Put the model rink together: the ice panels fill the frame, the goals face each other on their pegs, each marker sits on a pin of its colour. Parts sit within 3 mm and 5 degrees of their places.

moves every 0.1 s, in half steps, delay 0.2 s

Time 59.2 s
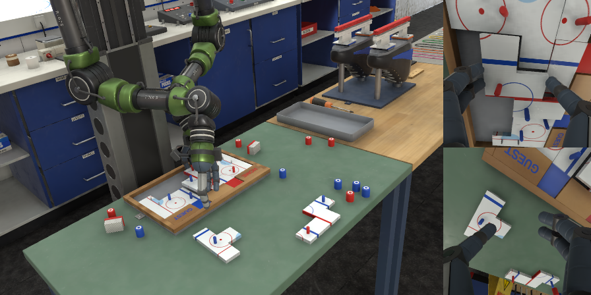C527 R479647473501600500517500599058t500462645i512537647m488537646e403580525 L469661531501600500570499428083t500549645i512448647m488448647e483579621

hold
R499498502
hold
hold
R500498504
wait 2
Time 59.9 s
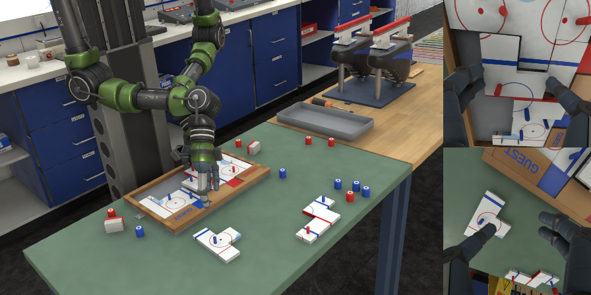C527 R479647473501600500517500599058t500462645i512537647m488537646e403580525 L469661531500600499570499428083t500549645i512448647m488448647e483579622

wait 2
L500500500
L500502500499500497500
L499506502498500493500
L497508501498502489500
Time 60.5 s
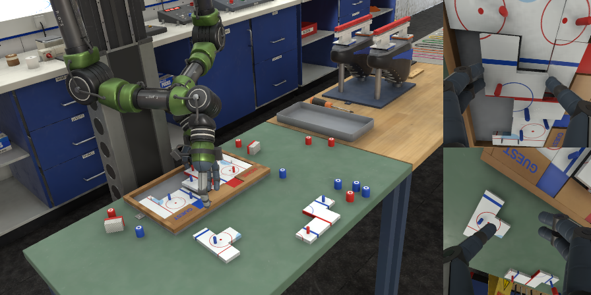C527 R479646473501600500517500599058t500462645i512537647m488537646e403580525 L469661531500600499570499428083t500549645i512448647m488448647e483579622

L497510503498502489500
L496510500497500490500
L497508501498500493500
L498504499500500496500
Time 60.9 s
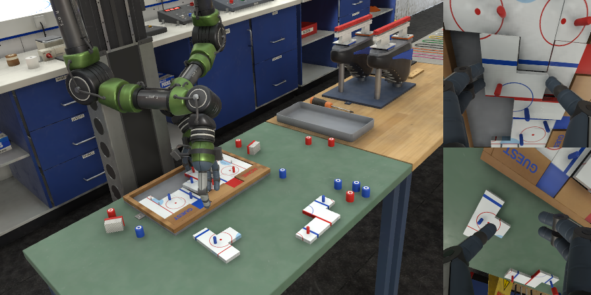C527 R479646473501600500517500599058t500462645i512537647m488537646e403580525 L469662531505600499569496428083t500549645i512448647m488448647e483579620

L501500498
hold
hold
L499500502
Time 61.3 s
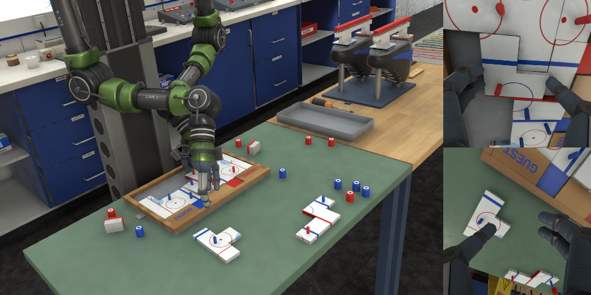C527 R479646473501600500517500599058t500462645i512537647m488537646e403580525 L469664530509600498569492428083t500549645i512448647m488448647e483579619

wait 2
L499500502t500488500i500511500m500510500
Lt500501500i500500501m500500501
Lt500501500i500498500m500498500
Lt500502500i500497500m500497500
Lt500503500i500497500m500497500
Lt500507500i500496500m500496500
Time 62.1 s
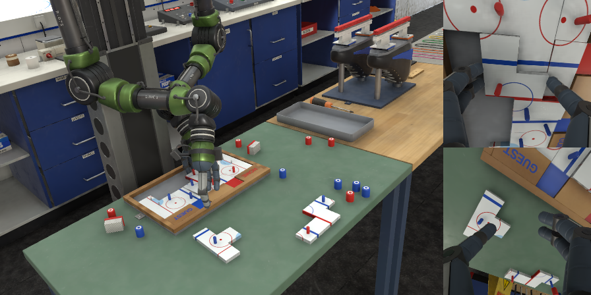C527 R479646473501600500517500599058t500462645i512537647m488537646e403580525 L469664530509600498569492428086t500551645i512447647m488447647e483579619

L499494502i500499500m500499500
L499486502
L499476502
L499470502
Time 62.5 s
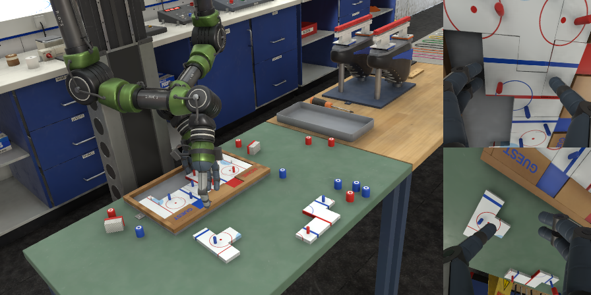C527 R479646473501600500517500599058t500462645i512537647m488537646e403580525 L469664530509600498569492428094t500556645i512444647m488444647e483579619

L497470501
L497476501
L497484501
hold
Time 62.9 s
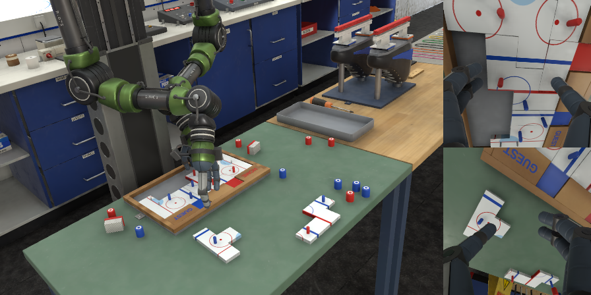C527 R479646473501600500517500599058t500462645i512537647m488537646e403580525 L469659531509600498569492428095t500557645i512444647m488444647e484579620

hold
hold
R504494501500512500500 L513494501500498500500t500504501i500496500m500496500
R511490504500528500500 L527488502500494500500
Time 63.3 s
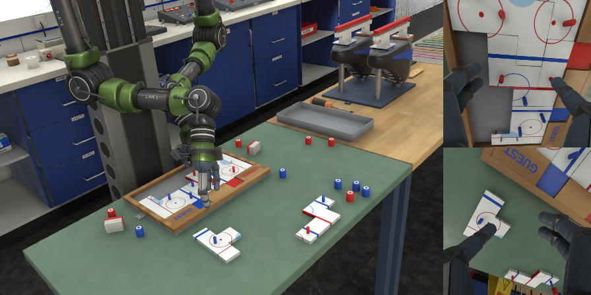C527 R479646473501600500517500599058t500462645i512537647m488537646e403580525 L469657531509600498569492428095t500557645i512444647m488444647e484579621

R523486507500552500500 L552482503500488500500
R533486510500574500500 L576478503499482502500t500501500
R547482507501596496500 L606474504499474502500
R555482502504612491500 L626470505499470502500
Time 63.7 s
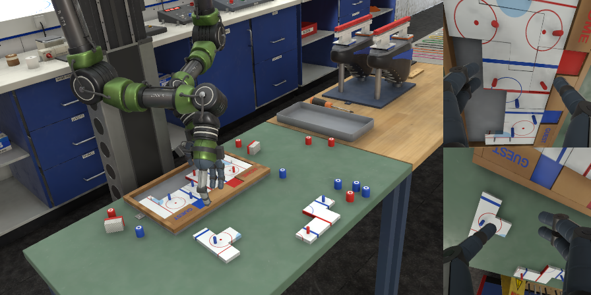C527 R482645474501600500536500593058t500462645i512537647m488537646e406580523 L475655530509600498572493431103t500561646i512441647m488441647e483578622

R566482489505618476500 L639468506499468502500
R575484477505618463500 L645468506499468502500
R594486471507618458500 L646470504499470502500
R614486477511618459500 L646472504500472500500
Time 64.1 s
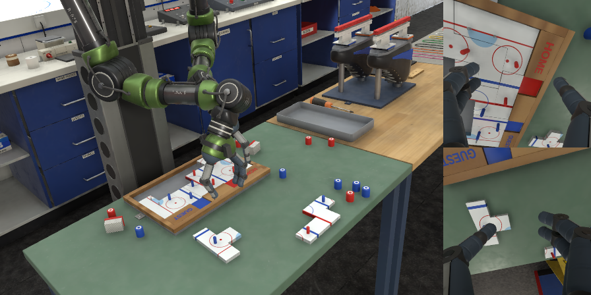C527 R492642474510600499585492552058t500462645i512537647m488537646e421577517 L497651531506600500583495445103t500561646i512441647m488441647e477578626

R629486491515620478500 L646472504500476500500
R629488508520622497500 L648474505500480500500
R600486529523622513500 L650474505499482502500
R558488543525624520500 L650474505499486502500
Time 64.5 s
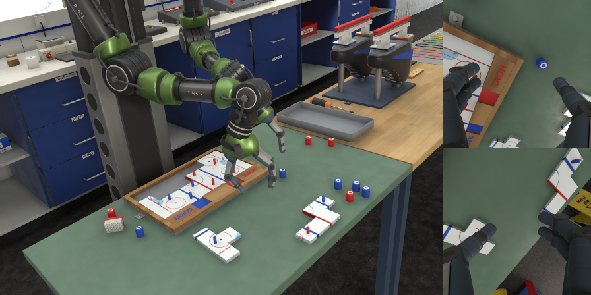C527 R512640470526596491595473483058t500462645i512537647m488537646e434571510 L522646532504600500591496459103t500561646i512441647m488441647e471579619

R507488554525624520500 L648474505499488502500
R473490554524624516500 L645474506500492500500
R462494543522624510500 L643476505500494500500
R473496532519624507500 L640478504499496502500
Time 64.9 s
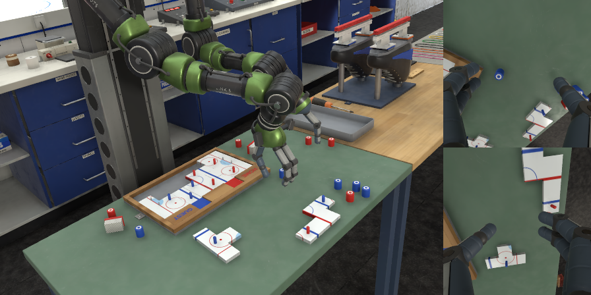C527 R522639477508599492559489420059t500462645i512537647m488537646e452560503 L549642533502600500594498467103t500561646i512441647m488441647e475580607

R497498520513614505500 L629482504
R515500516508600501500 L612486504
R522502510504576500500 L584492504
R518502509503554499500 L557496502
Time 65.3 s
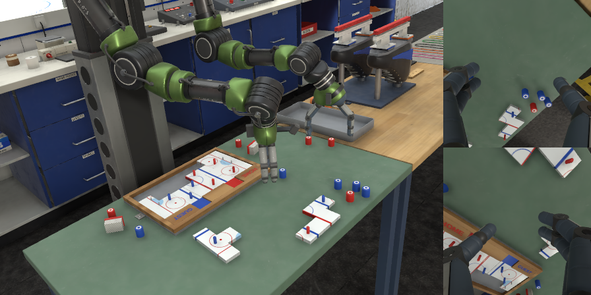C527 R519638483500600499492499400059t500462645i512537647m488537646e442566504 L573639533500600500595500469103t500561646i512441647m488441647e487579595

R509500505500530500500 L527498502
L508498501498500499500
hold
hold
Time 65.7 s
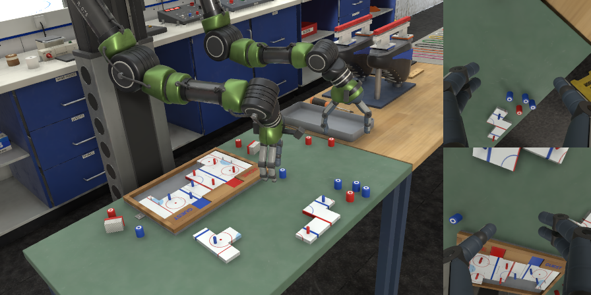C527 R522639484500600500462500408059t500462645i512537647m488537646e439568506 L583638534500600500595500469103t500561646i512441647m488441647e495578590

hold
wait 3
R496500499
hold
hold
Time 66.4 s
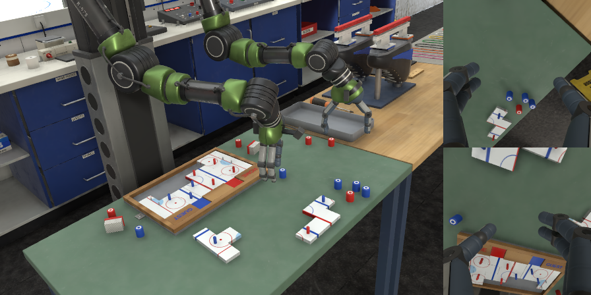C527 R522639484500600500461500408059t500462645i512537647m488537646e439569506 L583638534500600499595499469103t500561646i512441647m488441647e495578591

hold
B500500499
B500501492
B499504478
B498507462
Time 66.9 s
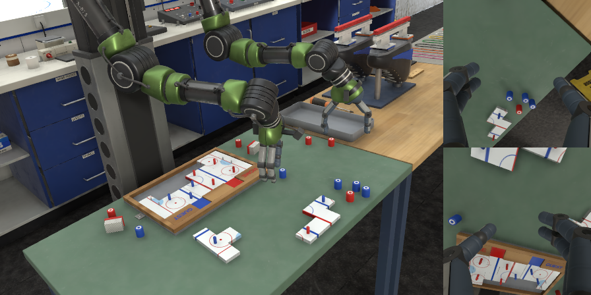C527 R522639484500600500461500408059t500462645i512537647m488537646e439569506 L583638534500600499595499469103t500561646i512441647m488441647e495578591

B497509448
L497496501 B497511437
B497512430
B498513426
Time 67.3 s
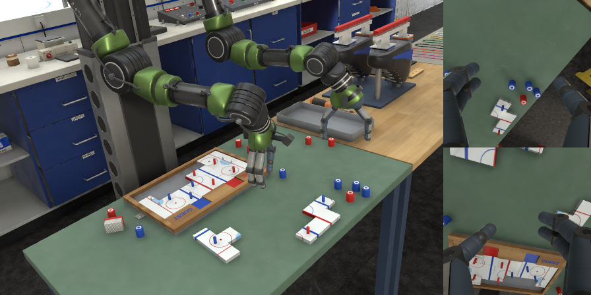C527 R513639477500600500452500412059t500462645i512537647m488537646e433569507 L579638521500600499592499460103t500561646i512441647m488441647e497578586

B498513426
B497513429
B497511437
B498509447
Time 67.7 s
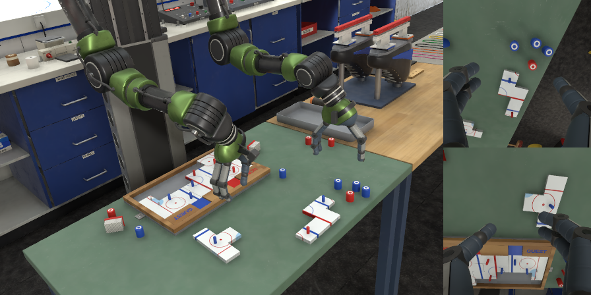C527 R493639465500600500435500424059t500462645i512537647m488537646e421569511 L566638494500600499581499442103t500561646i512441647m488441647e500578574

B499506461
R497498501 B499504477
hold
hold
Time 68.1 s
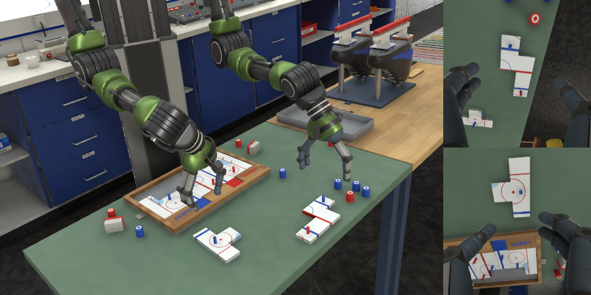C527 R478639459500600500425500434059t500462645i512537647m488537646e412569516 L554638477500600499572499431103t500561646i512441647m488441647e501578566

hold
hold
hold
R497502501 L497500501
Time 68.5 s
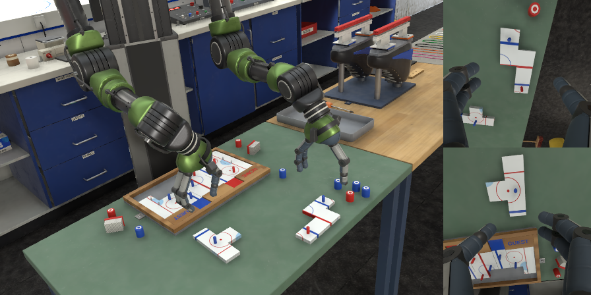C527 R475639458500600500423500436059t500462645i512537647m488537646e411569516 L552638474500600499570499429103t500561646i512441647m488441647e501578565

R497514501e501512496 L497512501e501514496
R499530502e501530496 L499530502e501532496
R499548502e501546496 L499548502e501548496
R499554502e501552496 L499556502e501552496
R497552501e501552496 L497552501e501552496
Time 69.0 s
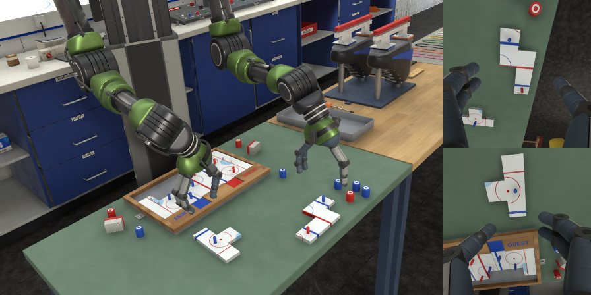C527 R475641458500600500423500436059t500462645i512537647m488537646e411571516 L552640474500600499570499429103t500561646i512441647m488441647e501580565

R497538501e501546498 L497538501e501546496
R497520501 L497520501
hold
hold
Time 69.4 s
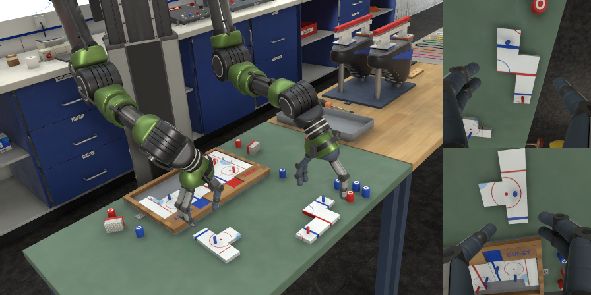C527 R475650458500600500423500436059t500462645i512537647m488537646e411580516 L552649474500600499570499429103t500561646i512441647m488441647e501589565

hold
hold
R499514502 L500516500
R499530502 L500532500
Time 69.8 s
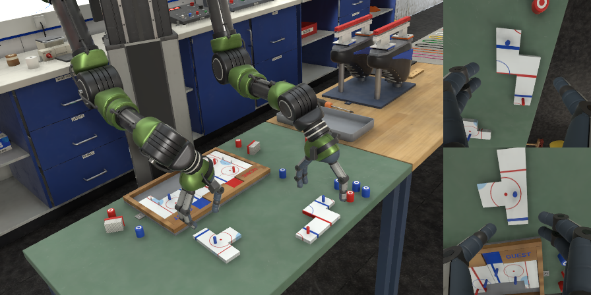C527 R475651458500600500423500436059t500462645i512537647m488537646e411581516 L552650474500600499570499429103t500561646i512441647m488441647e501590565

R499542502 L500546500502502501500
R499540502 L500544500
R499528502 L500532500
hold
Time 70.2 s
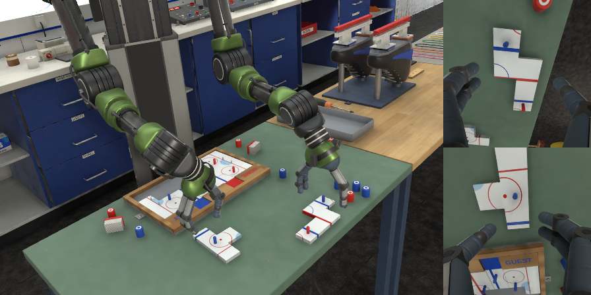C527 R475656458500600500423500436059t500462645i512537647m488537646e412581516 L552656474500600500570500428103t500561646i512441647m488441647e501590564

hold
hold
L497502503501500498500
L497508501
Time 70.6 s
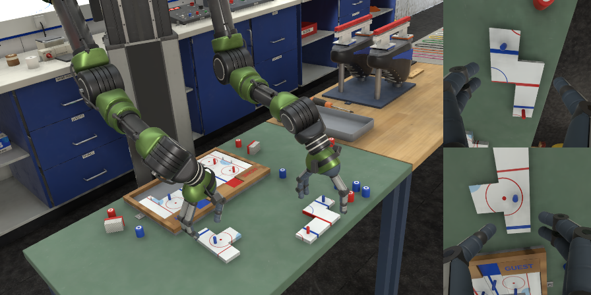C527 R475659458500600500423500436059t500462645i512537647m488537646e413580515 L552659474500600500570500428103t500561646i512441647m488441647e502590563

L496516500
L498518499
L497522501
L499522502
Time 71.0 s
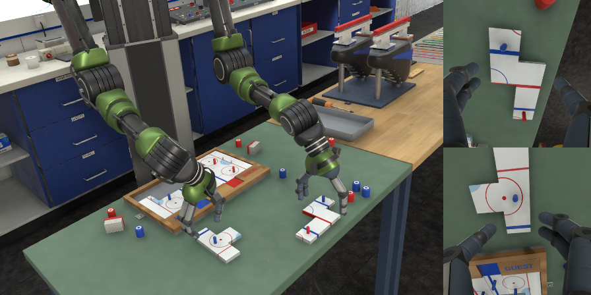C527 R475659458500600500423500436059t500462645i512537647m488537646e413580515 L552661474500600500570500428103t500561646i512441647m488441647e501590563

L497522501
L500518500
L497514501
L499508502
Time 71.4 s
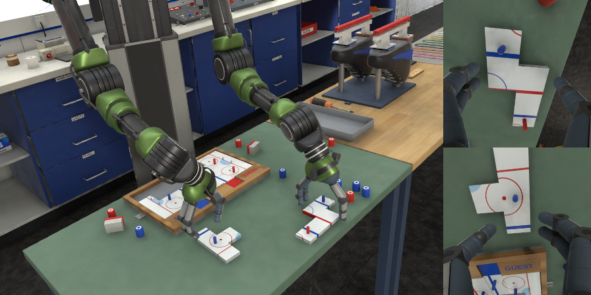C527 R475659458500600500423500436059t500462645i512537647m488537646e413580515 L552665474500600500570500428103t500561646i512441647m488441647e502589562

hold
hold
hold
L497500501t500497500i500503500m500503500
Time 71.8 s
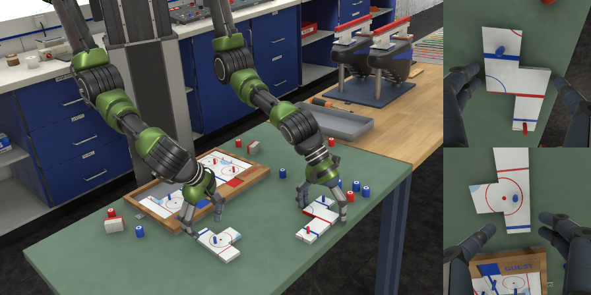C527 R475659458500600500423500436059t500462645i512537647m488537646e413580515 L552667474500600500570500428103t500561646i512441647m488441647e502589562

L498502499t500496500i500504500m500504500
Lt500496500i500504500
Lt500496500i500504500m500504500
Lt500496500i500504500m500504500
Lt500496500i500504500m500504500
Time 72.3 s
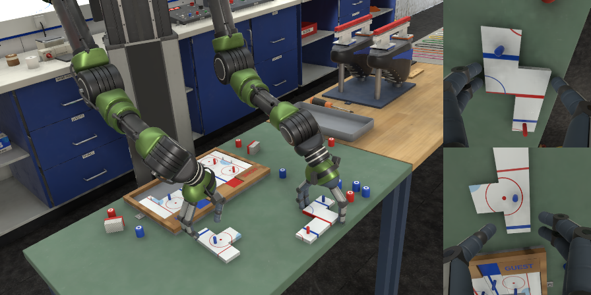C527 R475659458500600500423500436059t500462645i512537647m488537646e413580515 L552667474500600500570500428097t500558646i512444647m488444647e502589561

Lt500496500i500505500m500505500
L499500502t500496500i500505500m500505500
Lt500496500i500505500m500505500
L497496501t500501500i500499500m500505500
L492484505499494497500t500496500i500503500m500503500
L483470511499484497500t500487500i500510500m500509500
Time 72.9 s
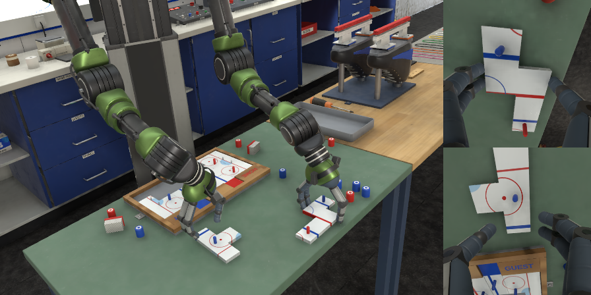C527 R475659458500600500423500436059t500462645i512537647m488537646e413580515 L552667474500600500570500428086t500553646i512449647m488449647e502589561

L459450523500460500500t500477499i500517500m500515500
L433436535500432500500t500475498i500518500m500518500
L404436551500402500500t500475497i500520499m500520499
L385444561500382500500i500521499
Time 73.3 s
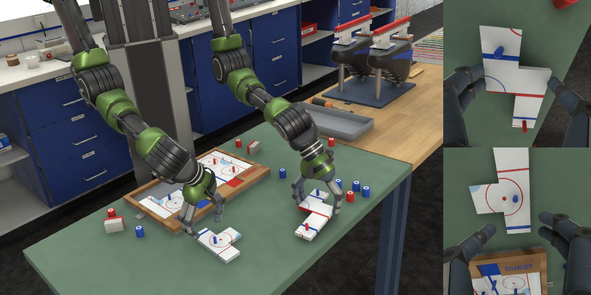C527 R475659458500600500423500436059t500462645i512537647m488537646e413580515 L548662476500600500579500439083t500551645i512450646m488450647e500590564

L374458568500370500500t500476498
L371468569497368501500m500521499
L381474571486370508500
L394476571472374517500
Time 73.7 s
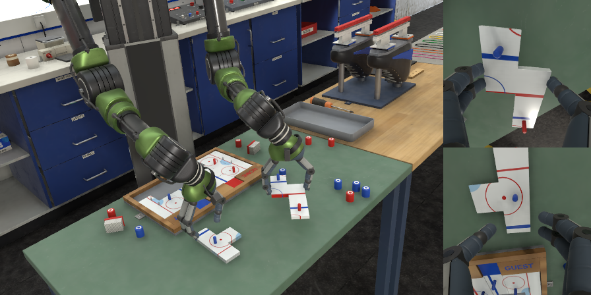C527 R475659458500600500423500436059t500462645i512537647m488537646e413580515 L528653486500600499600500503083t500550645i512450647m488450647e494592570

L402478572455382528500
L400480573446388535500
L384482576449396538500
L365484575459402540500
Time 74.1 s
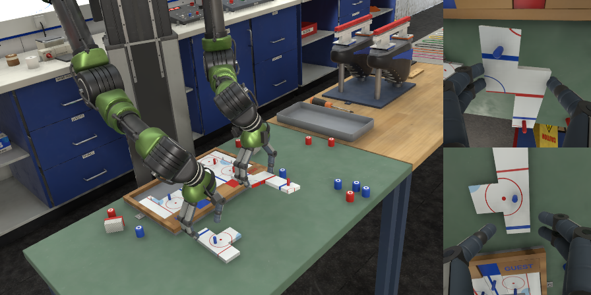C527 R475659458500600500423500436059t500462645i512537647m488537646e413580515 L510649497497598478571518568083t500550645i512450647m488450647e491593581

L352484575476412540500
L347486571491420540500
L345490570507424537500
L347496571523422534500
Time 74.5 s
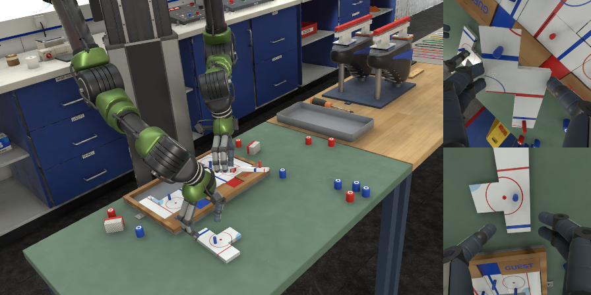C527 R475659458500600500423500436059t500462645i512537647m488537646e413580515 L487646509497589454517546587083t500550645i512450647m488450647e491591604

L359514568547416528500
L374532561565410525500
L401554548568416519500
L425566536558428511500
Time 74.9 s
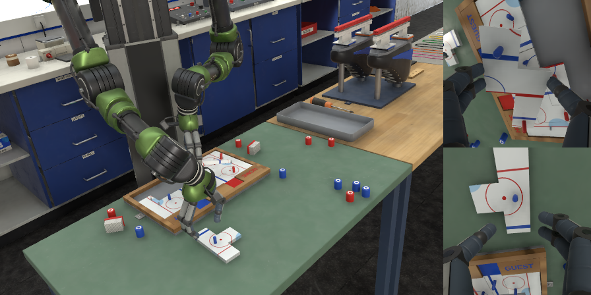C527 R475659458500600500423500436059t500462645i512537647m488537646e413580514 L462647521500595467466531589083t500550645i512450647m488450647e498590607

L455566522538454508500
L476554512519476505500
L492534505
hold
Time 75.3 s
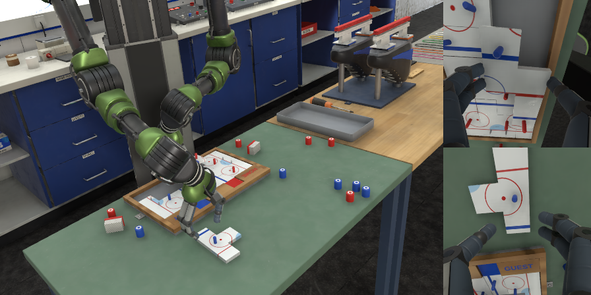C527 R475659458500600500423500436059t500462645i512537647m488537646e413580515 L451658528501600499432502574083t500550645i512450647m488450647e494592596

hold
hold
hold
hold
R499502502 L497498501502500494500
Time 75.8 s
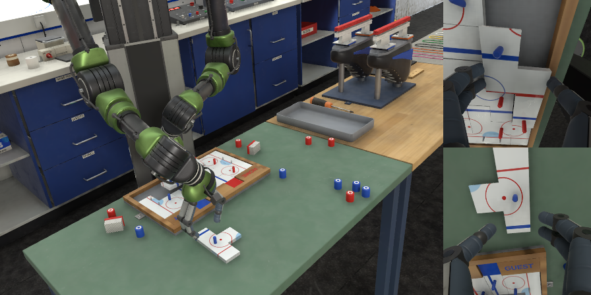C527 R475659458500600500423500436059t500462645i512537647m488537646e413580515 L450661528500600500431500572083t500550645i512450647m488450647e494592595

R499508502500502500500 L497496501506498489500
R499516502 L498498499505498493500
R499520502 L500500500501500503500
R499524502 L501504503496500509500
R499524502 L502504505494500511500
